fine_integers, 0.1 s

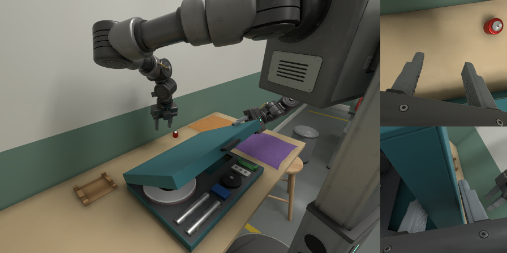R 290 70 170, -1 98 -21, 50 18 85, 40. L 535 306 124, 28 -1 -96, -4 -100 -1, 52. Base. Camera -225 582 546, 77 -43 -47, -48 -88 2
29002,6966,16971,-5656,-21387,-17337,3969,53465,30648,12385,31079,-712,4467,5182,0,0,0

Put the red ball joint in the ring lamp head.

29027,6960,16985,-5654,-21387,-17323,3932,56126,25420,11954,31037,251,5038,5182,-9,0,4
